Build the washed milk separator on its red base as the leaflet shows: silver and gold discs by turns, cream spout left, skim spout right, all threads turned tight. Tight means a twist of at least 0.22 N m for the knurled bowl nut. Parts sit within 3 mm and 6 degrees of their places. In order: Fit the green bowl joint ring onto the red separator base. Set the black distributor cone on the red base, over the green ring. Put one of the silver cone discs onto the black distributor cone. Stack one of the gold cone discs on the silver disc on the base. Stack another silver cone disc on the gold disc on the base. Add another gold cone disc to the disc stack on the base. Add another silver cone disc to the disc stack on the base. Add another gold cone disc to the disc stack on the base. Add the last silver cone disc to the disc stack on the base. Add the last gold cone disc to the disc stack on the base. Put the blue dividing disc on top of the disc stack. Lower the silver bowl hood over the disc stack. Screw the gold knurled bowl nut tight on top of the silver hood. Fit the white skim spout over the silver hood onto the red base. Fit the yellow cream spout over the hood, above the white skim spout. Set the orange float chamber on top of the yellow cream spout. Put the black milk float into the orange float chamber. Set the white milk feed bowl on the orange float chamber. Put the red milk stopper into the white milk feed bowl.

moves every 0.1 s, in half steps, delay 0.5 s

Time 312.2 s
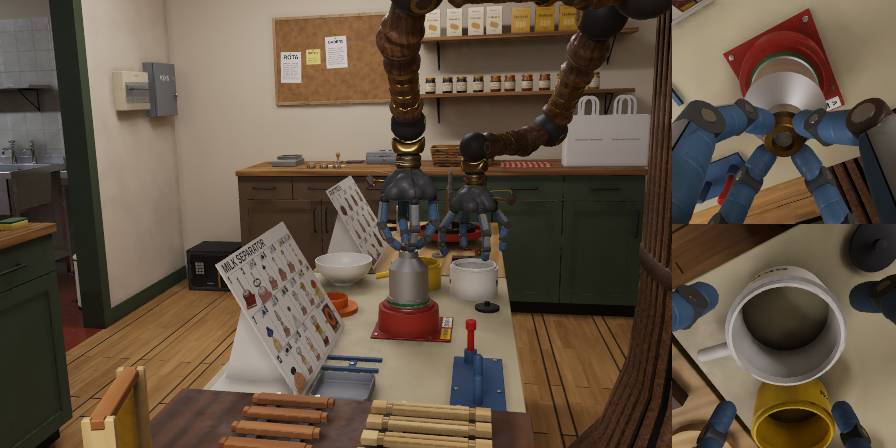C511 R592611693500600500401500485147t500417679i583500679m500584679r417500679e667534765 L539592624499600499487501599028t500524677i524500678m500476678r477500677e537457543

L503498499500418500500i502500499m500499499r499500499
L503498499500406500500t500502499m499499499r499501499e504530489
L503500499499404502500t500501500
L501500498499404502500m500499500
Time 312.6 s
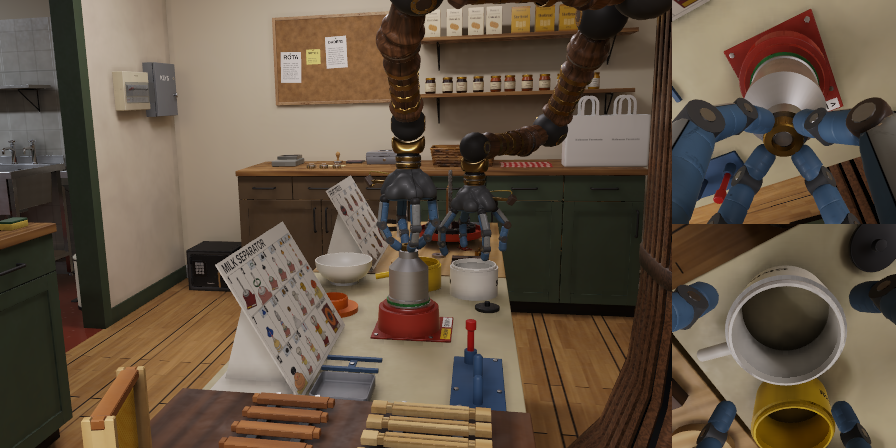C511 R592611693500600500401500485147t500417679i583500679m500584679r417500679e668534765 L539591624500600499481501598032t500525678i526500678m500474678r475500677e537457542

L503500499500404500500e506534483
L503498499500404500500t500501501i502500501m500498501r498500501
L503498499499404502500t500502501m500497501r497500502
L503498499499404502500i502500501e509538488
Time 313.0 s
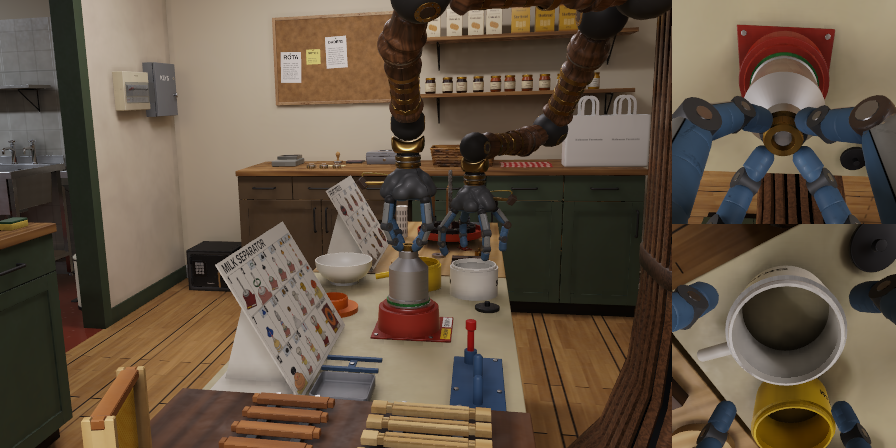C511 R592611693500600500401500485147t500417679i583500679m500584679r417500679e668534765 L539591624500600499428500570035t500528677i528500677m500473678r474500677e538462538

L503500499499402502500t500502501r498500501
L503500499499400502500m500499500r498500500e510536484
L503498499500400500500t500501500m500499500
L503498499500400500500i501500500r499500500
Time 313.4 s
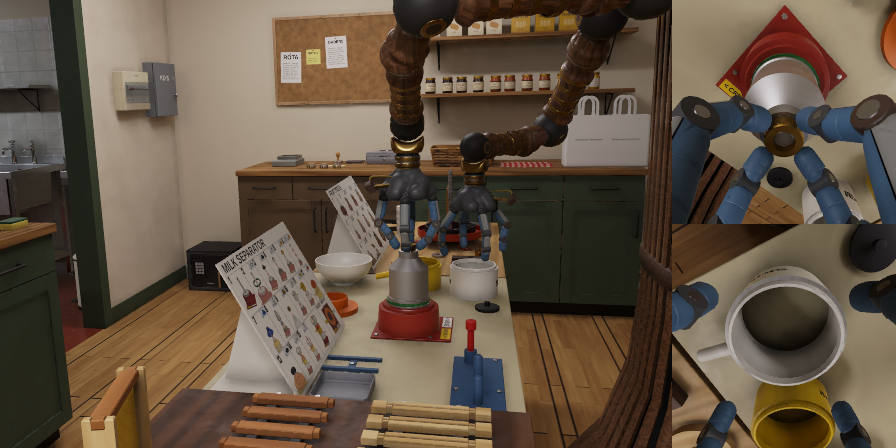C511 R592611693500600500401500485147t500417679i583500679m500584679r417500679e668534765 L539591624500600499400500503038t500529678i529500678m500472678r472500677e540470534

L501500498499398502500e516546485
L503500499499398502500
L503498499499400502500e517544487
L503500499499400502500
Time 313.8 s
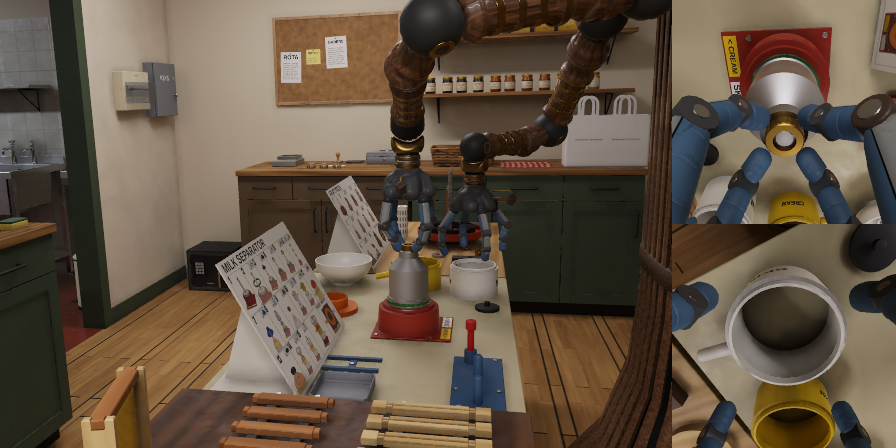C511 R592611693500600500401500485147t500417679i583500679m500584679r417500679e667534765 L539591624500600498419499441041t500530679i530500678m500470679r470500679e541476531

L501500498499400502500e519544488
L503498499501400503500
L503498499501400503500e524550492
L503500499500400500500
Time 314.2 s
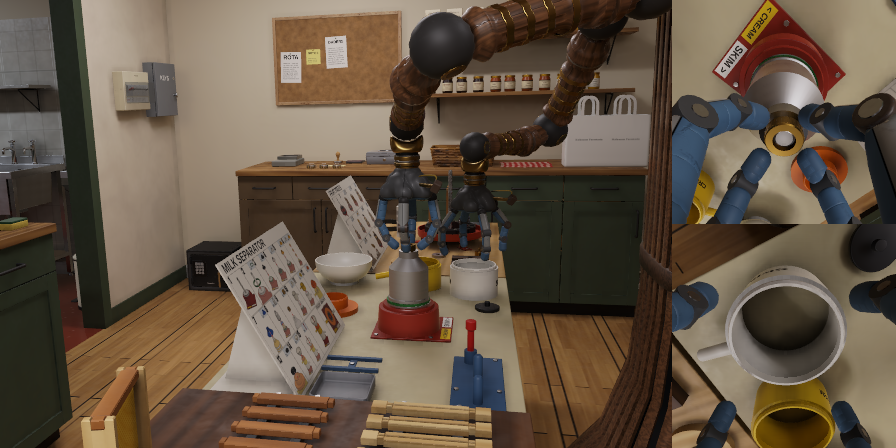C511 R592611693500600500401500485147t500417679i583500679m500584679r417500679e667534765 L539591624501600498484499401042t500531679i531500678m500469679r469500679e545486527

L503500499500400500500e527552497
L503500499499398502500
L500498500499398502500
L502498501499396502500e535558504
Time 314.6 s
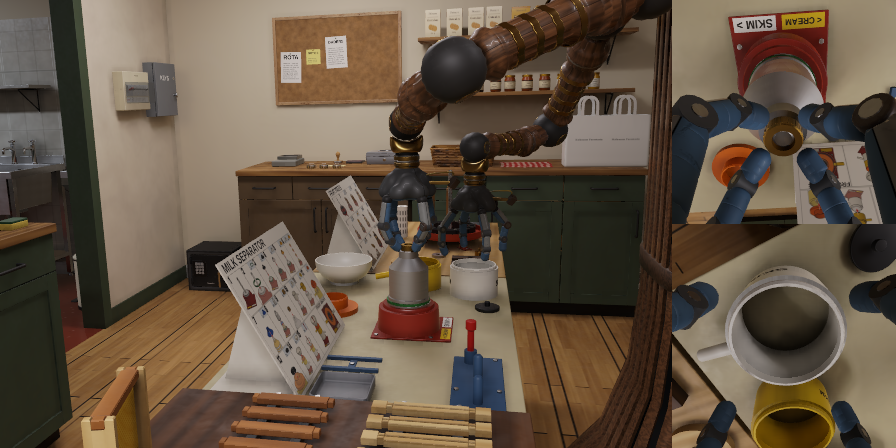C511 R592611693500600500401500485147t500417679i583500679m500584679r417500679e667534765 L539591624501600499565499424042t500531679i531500678m500469679r469500679e552499523

L503500499499396502500
L503500499499396502500e540560508
L503500499499394502500
L503498499499394502500e543562518
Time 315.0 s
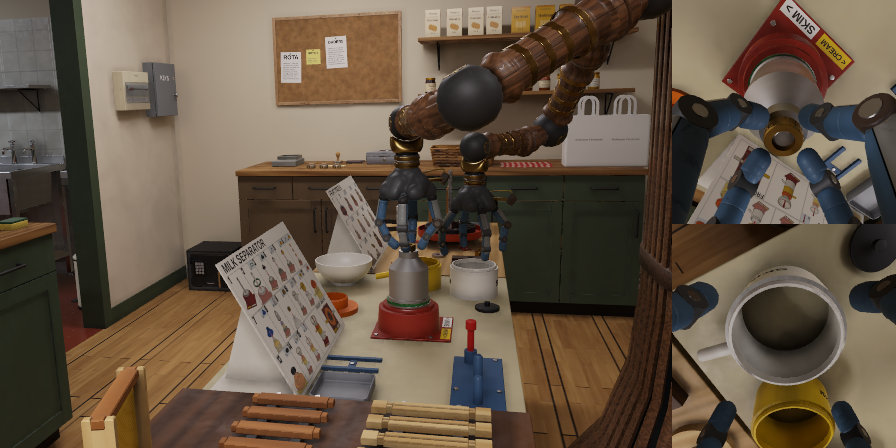C511 R592611693500600500401500485147t500417679i583500679m500584679r417500679e667534765 L539591624501600499600499491042t500531679i531500678m500469679r469500679e559512523

L503500499499394502500
L503500499499394504500e547558528
L503500499499418502500
L503498499499462502500
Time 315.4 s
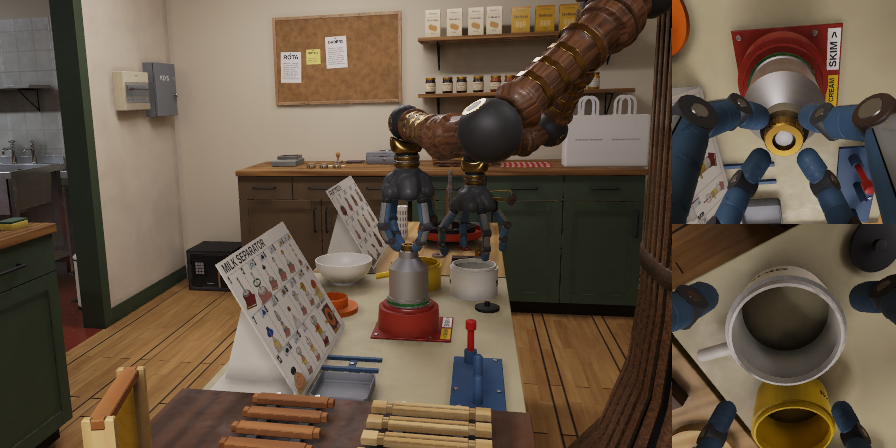C511 R592611693500600500401500485147t500417679i583500679m500584679r417500679e667534765 L539591624501600500576499565042t500531679i531500678m500469679r469500679e568526524

hold
hold
hold
L501500498500502500500t500495500i495500500m500505500r505500500
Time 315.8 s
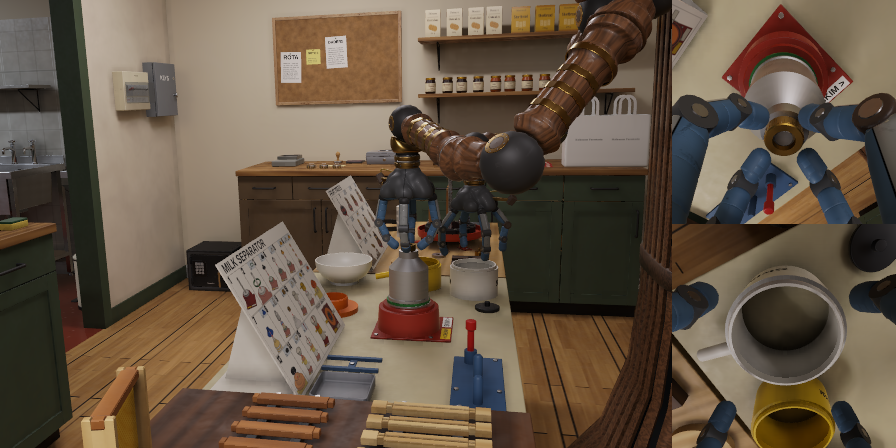C511 R592611693500600500401500485147t500417679i583500679m500584679r417500679e667534765 L539591624500600500506500600042t500531679i531500678m500469679r469500679e578538529

L503498499500506500500t500489500i490500500m500511500r510500500
L503498499500510500500t500497500i498500500m500502500r502500500
L503498499500518500500t500495497i492500496m500508496r508500496
L503500499500552500500t500489493i483500490m500517490r517500490e469466486
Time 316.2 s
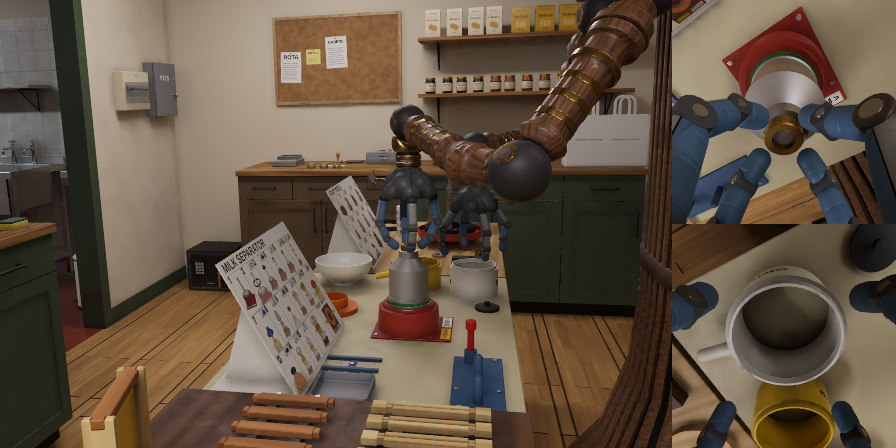C511 R592611693500600500401500485147t500417679i583500679m500584679r417500679e667534765 L539591624500600500497500600042t500531679i531500678m500469679r469500679e579539530

L501498498500588500500t500482489i474500484m500527484r526500484
L501496498501604498500i474501485e446434478
L503496499501606498500i475501486m501525485r524499486
L503496499501606498500i476501486e452434487
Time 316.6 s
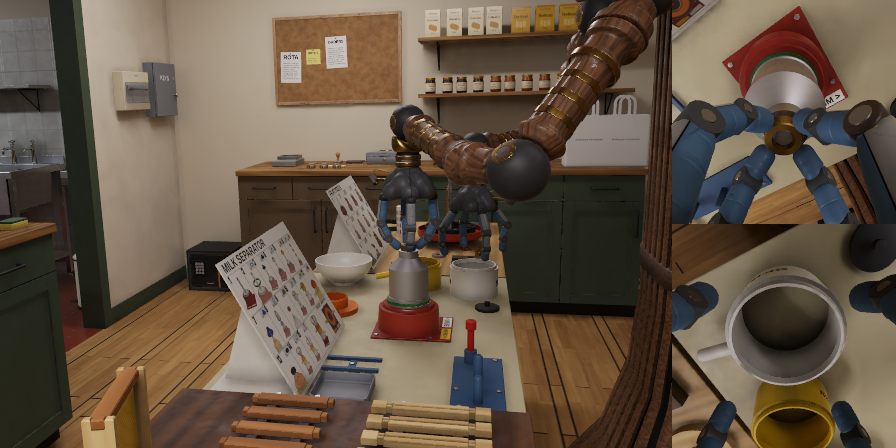C511 R592611693500600500401500485147t500417679i583500679m500584679r417500679e667534765 L539591624500600500503500600032t500526679i526500679m500474679r474500679e578538529

L503496499501606498500
L503496499501606498500t500484491e455434494
L503496499501604498500
L503496499501602498500e463438502
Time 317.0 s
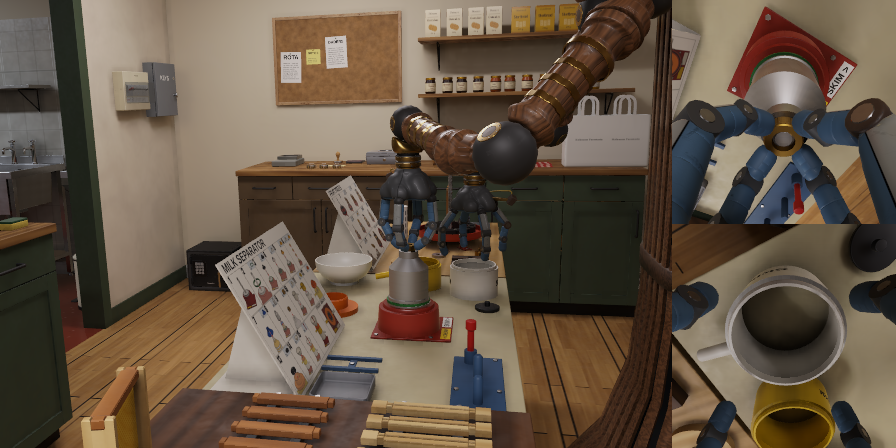C511 R592611693500600500401500485147t500417679i583500679m500584679r417500679e667534765 L539591624500600499563501578028t500524677i524500677m499476677r477501677e567525524

L502494501501602498500
L502496501501602498500
L503496499501600498500e471448511
L503494499501600498500
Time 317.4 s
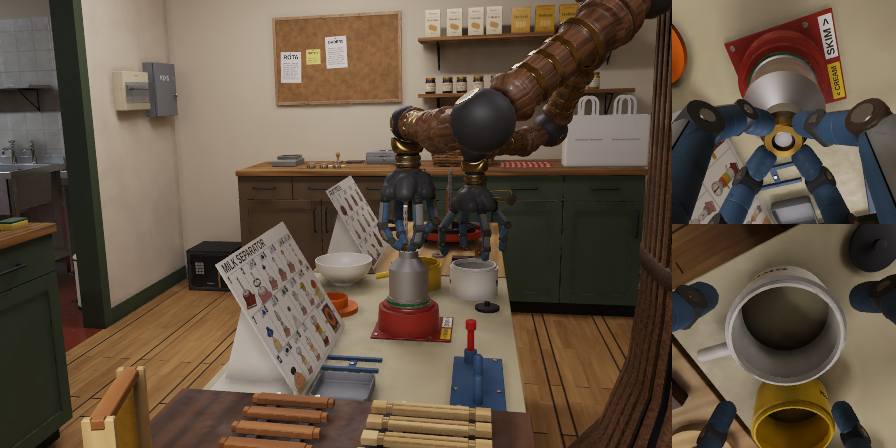C511 R592611693500600500401500485147t500417679i583500679m500584679r417500679e667534765 L539591624500600499600500508028t500523677i524500677m500476677r477500677e558511523

L503494499499600497500i477502487m503524486e472444513
L503494499500600500500t500489495i485503492m504517491r517497492
L503496499500602500500t500487494i483505491m506519490r519496490
L503496499501602498500t500485492i479508488m509522487r522492488e478450520
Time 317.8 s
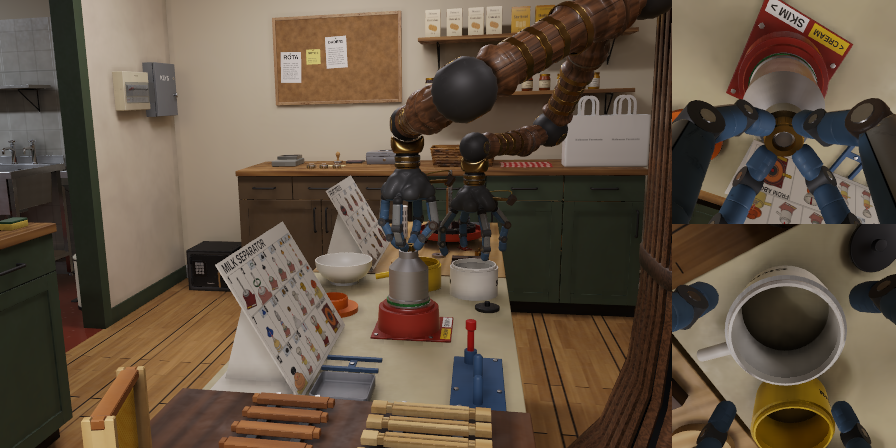C511 R592611693500600500401500485147t500417679i583500679m500584679r417500679e667534765 L539591624500600499577499436028t500524677i524499677m499476677r476501677e551499524

L503496499499602497500t500483490i476512486m512525485r524488486
L504496501500580500500i476512486m514525485r523487486
L504496499500540500500i476515486m515524486r521485487
Li475518485m516523486r520484487
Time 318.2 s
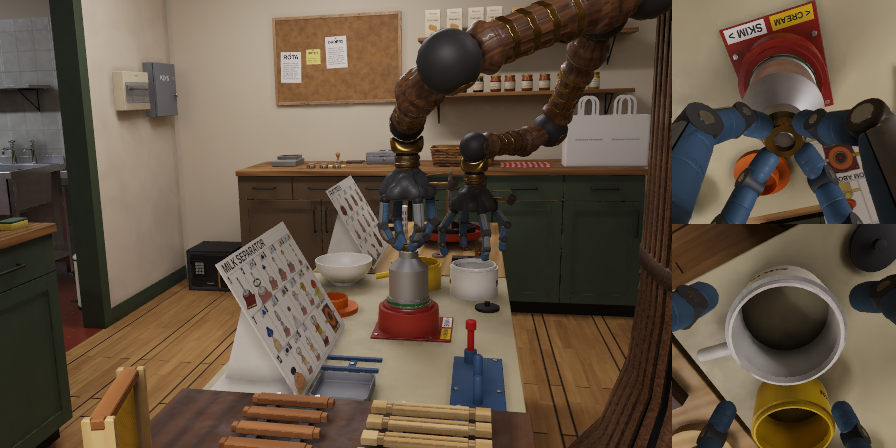C511 R592611693500600500401500485147t500417679i583500679m500584679r417500679e667534765 L539591624500600499511499401028t500524678i524494677m494476677r477506677e546488526

Li475519485m517523486r520482488
Lt499483490i475520485m518523486r520481488
L505496498500516500500t499483490i475521484r520480488
L505496498500542500500
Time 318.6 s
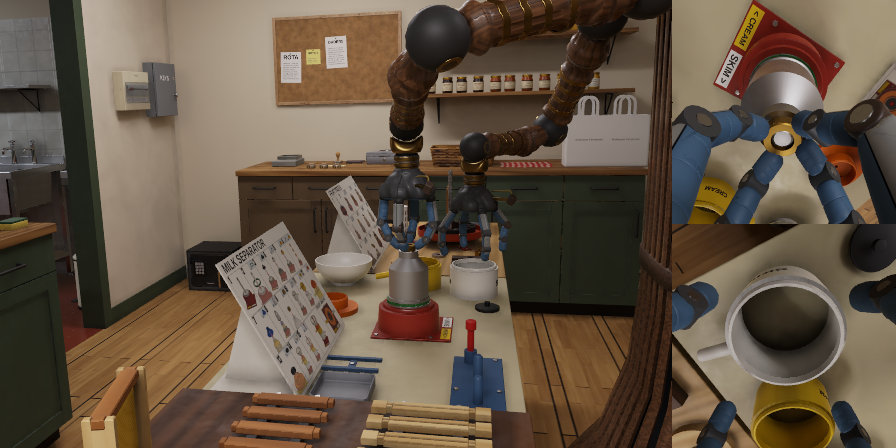C511 R592612693500600500401500485147t500417679i583500679m500584679r417500679e667534765 L539591624500600498451499413026t500523677i524492677m492478676r479508676e543481529

L505496498500562500500t499483490i474521484m519523486r520481487e490470511
L505496498501568498500
L504496495500552500500t499482490m520521487r519486488
L499498496500526500500t499479489m512518489r514503493
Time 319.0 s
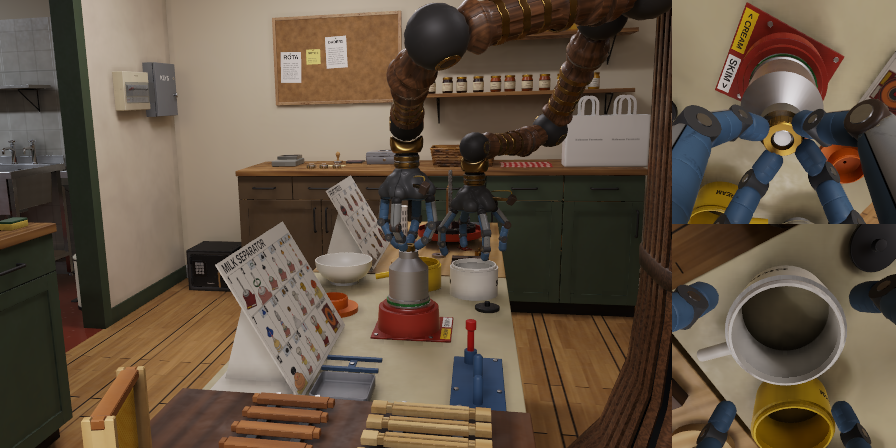C511 R592611693500600500401500485147t500417679i583500679m500584679r417500679e668534765 L539591624500600498449499414026t500523677i524493677m494478677r479506676e543481529

Lt499477486i480508487m499510494r504514500
L497502503t499478487i487497493m489502501r504521500
Lt500478486i488494494m487505497r505524499
Lt500489494i494497497m497503498r503507499
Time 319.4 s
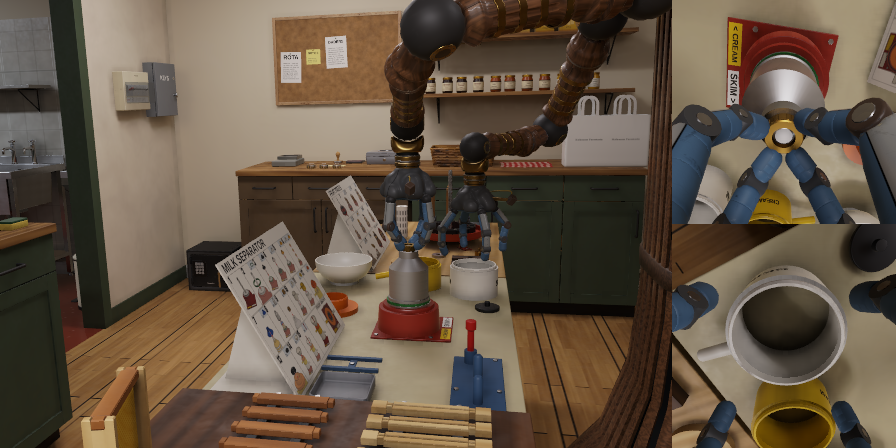C511 R593611693500600500401500485147t500417679i583500679m500584679r417500679e668534765 L540591625500600498419499442027t500527679i523501677m505480676r486485672e541475531

Lt500501501i500501500m507500499r500501500
Lt500503502i501501500m508496502r499501500
Lt500503501i502501500m504496501r498501500
Lt500503500i502501500m503496501r497501501
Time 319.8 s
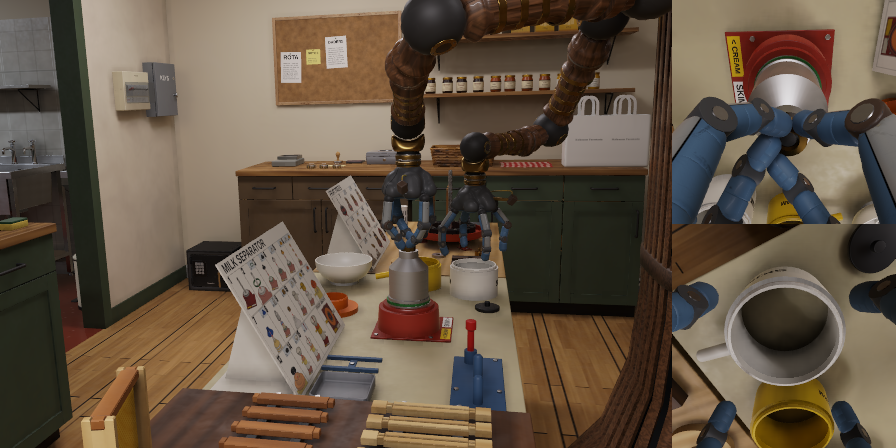C511 R592611692500600500401500485147t500417679i583500679m500584679r417500679e667534765 L540590623501600498415500448010t500523677i515511673m507493669r489480670e541475531

Lt500503499i502501499m502496500r496500500
Lt500506500i509496503m497486506r488507505
Lt500506500i513492505m492482508r486510506
Lt500503501i516491507m494481509r486513507
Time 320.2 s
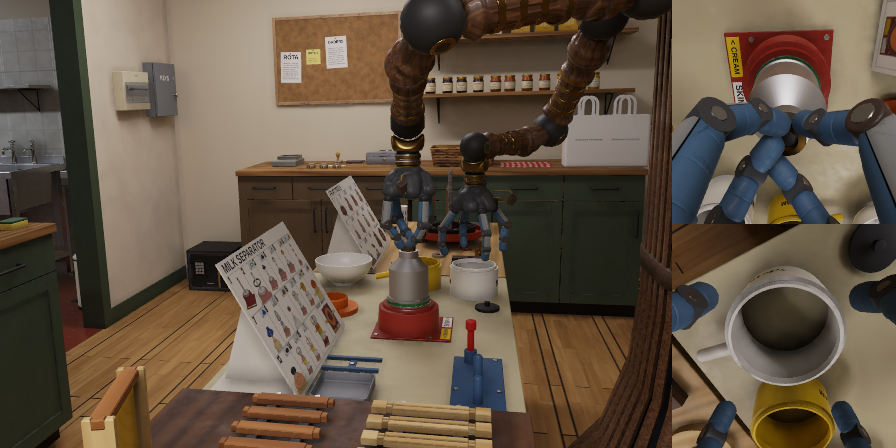C511 R592611693500600500401500485147t500417679i583500679m500584679r417500679e667534765 L539590624500600498415499448012t500525678i517510673m511494668r488480670e541475532

Li508493504m494478511r491511504
Li502496502m494475512r494508503
Lm492472512r497505501
R501508498 L504494501500494500500m491470513
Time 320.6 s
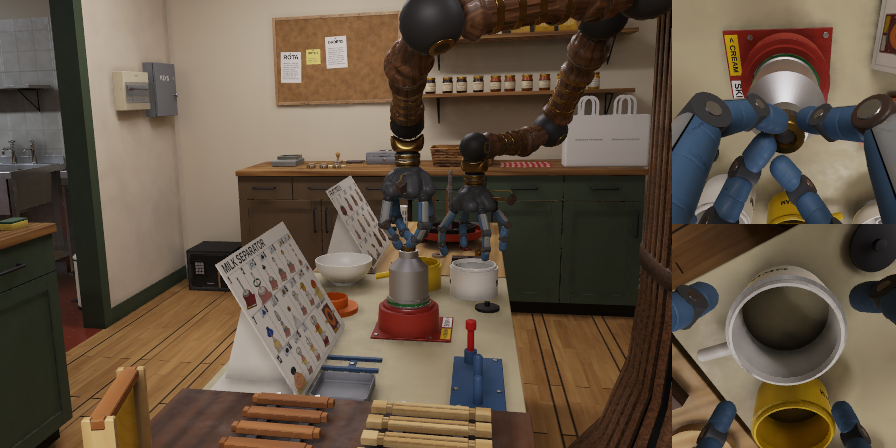C511 R592611693500600500401500485147t500417679i583500679m500584679r417500679e667534765 L539590624500600498414499448024t500531678i523509674m511487669r480485673e541475532

R501526498502500501500 L504474501500484500500m489468513
R501542498 L505460493499474502500m493487504
R501552498 L508452477499472502500m500508497r499500500e506474472
R501548496 L515470459500470500500m503514495e513484458
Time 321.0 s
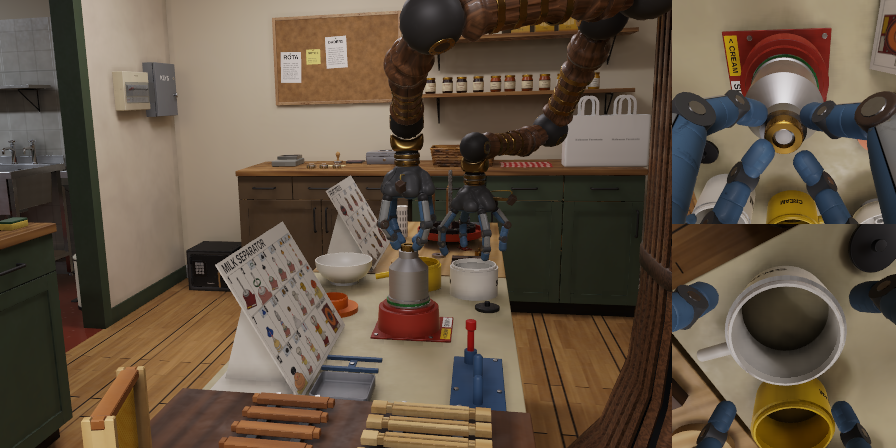C511 R592611693500600500401500485147t500417679i583500679m500584679r417500679e667534765 L539590624500600498414499448032t500533679i534500679m508482671r469498678e541474531

R501536496 L520500439500466500500m503511497e522504444
R501520496 L524522428500462500500e530518434
R503506499 L525528426500462500500e535522434
L525528426500464500500e540524431
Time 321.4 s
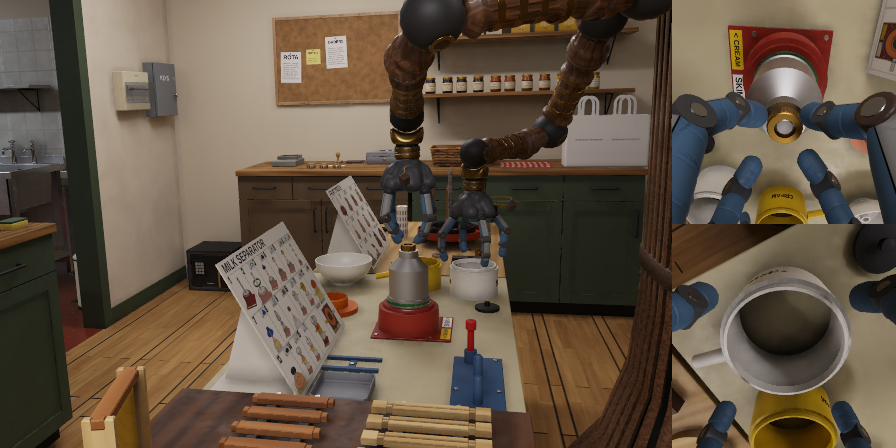C511 R592618693500600500401500485147t500417679i583500679m500584679r417500679e667536763 L540584624500600498422499437059t500533679i533500679m496454683r468500678e542471528

L527528427500464500500e543524435
L526526429500462500500e545520435
L526526429500462500500
L524528428500462500500
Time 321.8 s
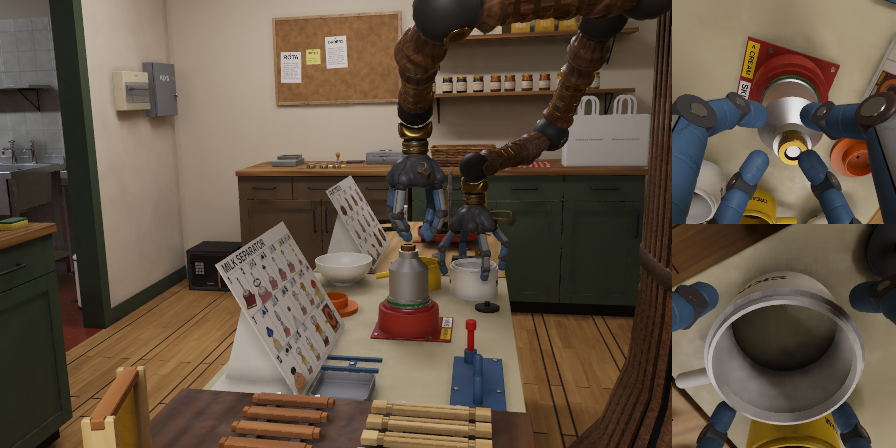C511 R592625692500600500401500485147t500417679i583500679m500584679r417500679e667537762 L543583612500600499438499421047t500533679i533500679m500466679r467500678e546472517

L527528427500464500500
L527528427498464499500
L526528429498464499500
L526526429500462500500
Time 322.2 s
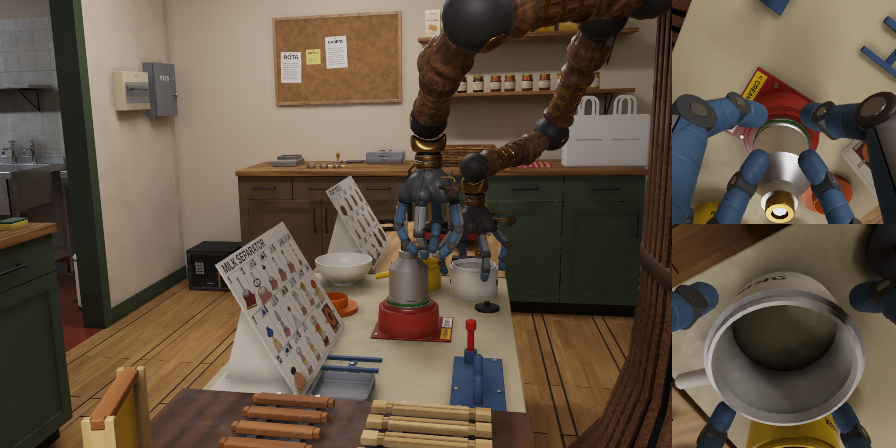C511 R592625692500600500401500485147t500417679i583500679m500584679r417500679e667537762 L549590594500600499467500406046t500533679i533500679m500467679r467500678e559478498

L524526428500462500500
L524528428500464500500e568512453
L526528429499464502500e569510457
L523524436499466502500
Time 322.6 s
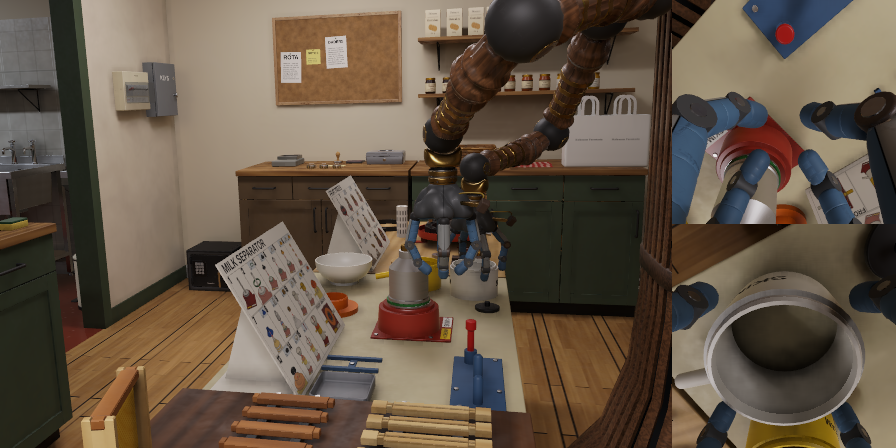C511 R592625692500600500401500485147t500417679i583500679m500584679r417500679e667537762 L555597578501600499494499400046t500533679i533500679m500467679r467500678e573483485

L519518447500472500500
L512512466498482499500
L507504486
hold
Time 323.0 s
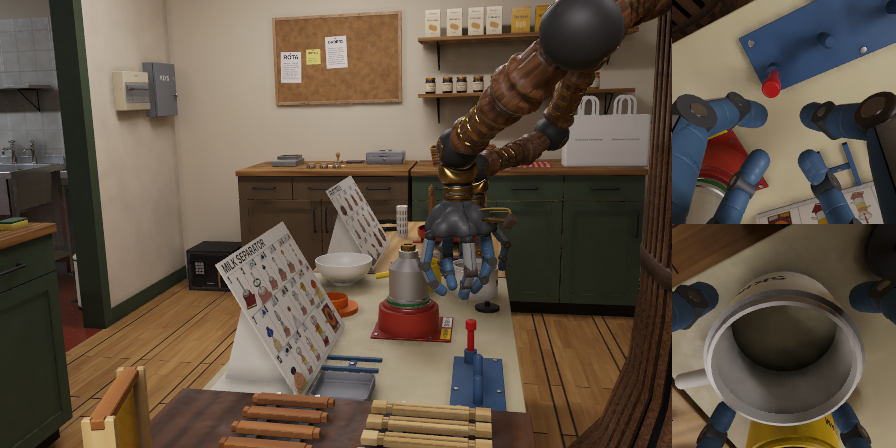C511 R592625692500600500401500485147t500417679i583500679m500584679r417500679e667537762 L560603562501600500523500403046t500533679i533500679m500467679r467500678e590486473

L501498503500500500500
R502500501
Rt500509500i495500500m500495500r505500500
Rt500514500i490500500m500490500r510500500
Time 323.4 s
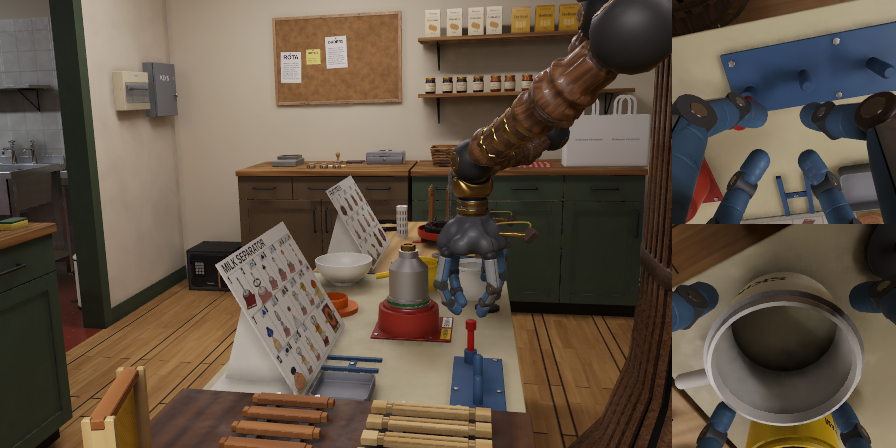C511 R592625692500600501401500485147t500417679i583500679m500584679r417500679e667537762 L563607553501600500540500408046t500533679i533500679m500467679r467500678e599487469

Ri489500500m500489500r511500500
Rt500496500i500500499m500500499r500501500
Rt500503500i490500500m500488500r509500500
Rt500512499i477500498m500475498r521500498
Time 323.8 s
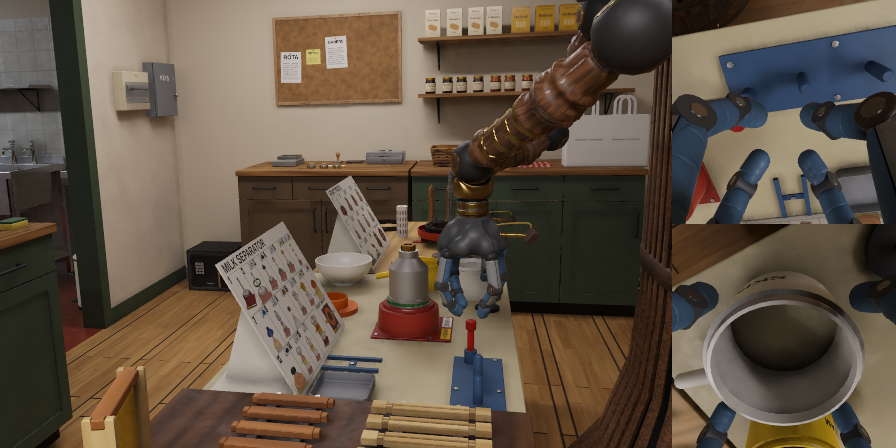C511 R592626692500600500401500485147t500417679i583500679m500584679r417500679e667537762 L563607553501600500540500408046t500533679i533500679m500467679r467500678e599487469

Rt500520498i468500496m500468496r531500496
Ri470501496r530501496
Rr530502496
hold
R502498501
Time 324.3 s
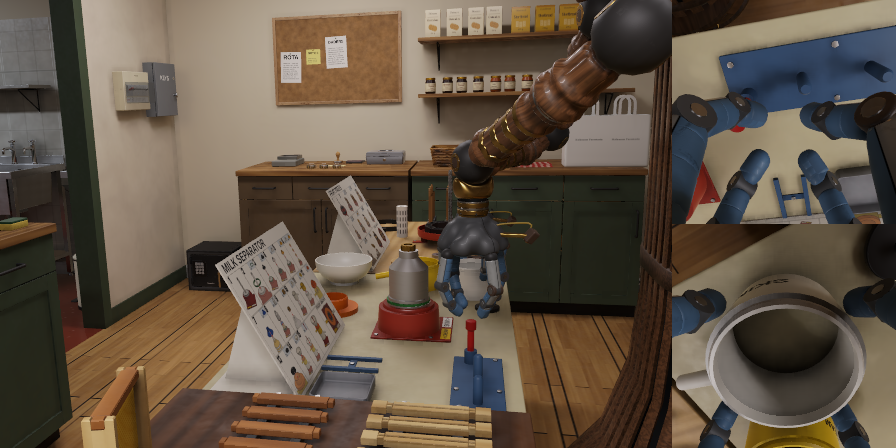C511 R592626692500600501401500485133t500425679i576499679m500577679r424499679e667537762 L563607553501600500540500408046t500533679i533500679m500467679r467500678e599487469

Rr529502496
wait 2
R502498501
R502496501
R502494501
R502490501
R502480501
R502464501
R503440499
R499418496
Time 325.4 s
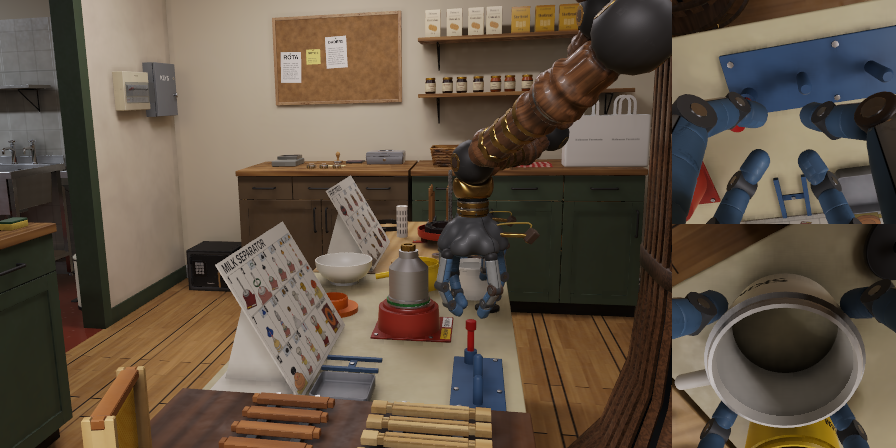C511 R592625692500600500401500485131t500426679i575499679m500576679r425499679e667537762 L563607553501600500540500408046t500533679i533500679m500467679r467500678e599487469

R493406489
R483404481
R474408467
R466416454500498500500m501470496r529503496
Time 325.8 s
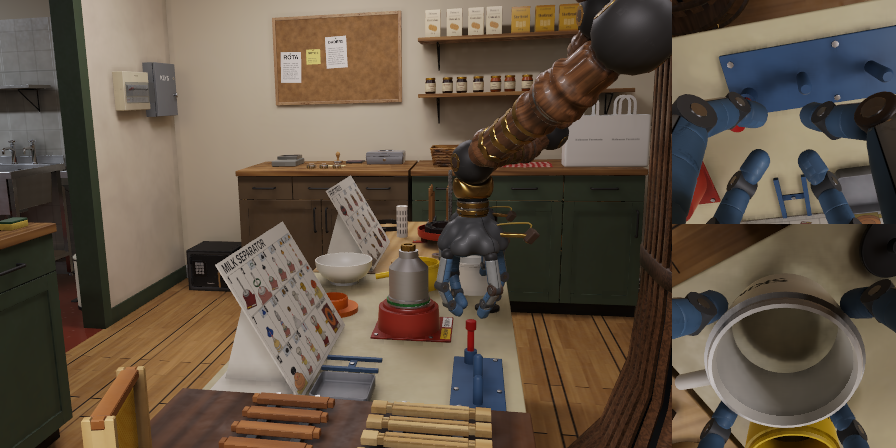C511 R592619692500600500401500485131t500426679i575499679m500576679r425499679e667536764 L563607553501600500540500408046t500533679i533500679m500467679r467500678e599487469

R457428442
R449442435500498500500
R446452427500498500500
R443458424
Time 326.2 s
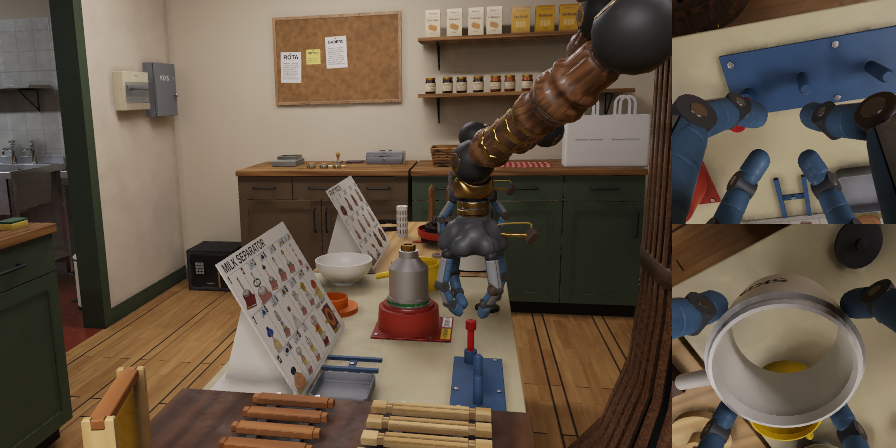C511 R589599689500600500401500485131t500426679i575499679m500576679r425499679e659535763 L563607553501600500540500408046t500533679i533500679m500467679r467500678e599487469

R442464426500498500500
R443466428e395476455
R446466427499498502500e382438480
R443464428499498504500e372408490
